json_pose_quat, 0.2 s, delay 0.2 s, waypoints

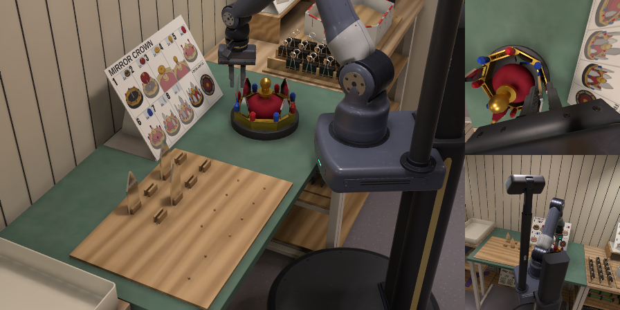R 378 -286 138, -1 0 -100, 99 -11 0, 20. Base. Camera 455 1448 1119, -3 -81 -59, -100 4 -1
{"arm": {"position": [0.378, -0.286, 0.138], "rotation": [0.001, -0.744, -0.668, 0.002], "gripper": 0.020}, "base": [0.000, 0.000, 0.000]}

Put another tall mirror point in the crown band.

{"arm": {"position": [0.378, -0.287, 0.144], "rotation": [0.003, -0.746, -0.666, 0.001]}, "base": [0.001, 0.000, 0.000]}
